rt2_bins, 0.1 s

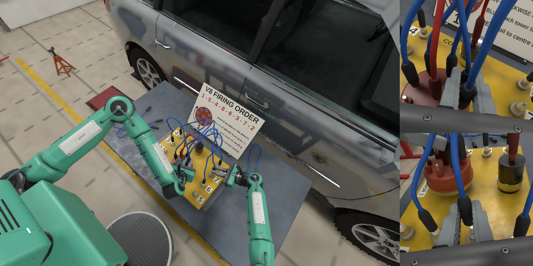R 637 -164 135, -22 91 -37, 97 24 1, 15. L 573 -41 175, 79 33 -52, 38 -93 -1, 15. Base. Camera 305 -279 1023, 43 30 -85, 64 -76 6

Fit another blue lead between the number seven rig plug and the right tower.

0 128 128 128 128 128 128 255 128 128 128 128 128 128 255 128 128 128
